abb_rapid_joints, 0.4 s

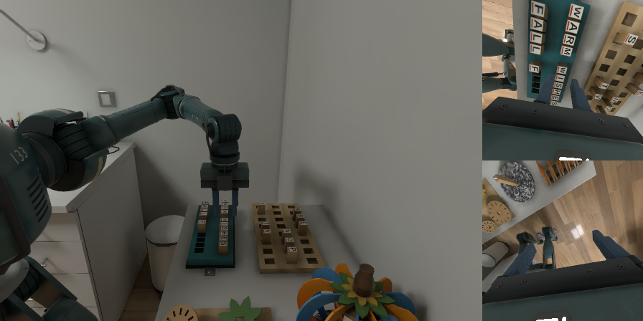R joints 163 57 -135 95 -55 108 -152, 373 -361 290, 0 0 -100, 0 -100 0, 110. L joints 121 67 -117 116 -79 86 -29, 399 302 67, 1 -1 -100, 97 26 1, 32. Torso joints 265. Base. Camera 564 -266 432, -20 91 -36, 97 22 1
T_ROB_R: MoveAbsJ [162.9,56.7,-135.3,94.7,-54.6,108.0,-151.6], vmax, fine, tool0;
T_ROB_R: g_MoveTo 110.0;
T_ROB_L: MoveAbsJ [120.8,66.5,-116.6,115.7,-78.5,85.9,-29.1], vmax, fine, tool0;
T_ROB_L: g_MoveTo 31.8;
Set_torso [264.8];
Set_base [0.0,0.0,0.0];

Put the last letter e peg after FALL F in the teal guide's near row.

T_ROB_R: MoveAbsJ [162.8,56.7,-135.3,94.6,-54.6,108.0,-151.6], vmax, fine, tool0;
T_ROB_L: MoveAbsJ [114.5,53.7,-116.0,89.7,-75.6,83.8,-43.2], vmax, fine, tool0;
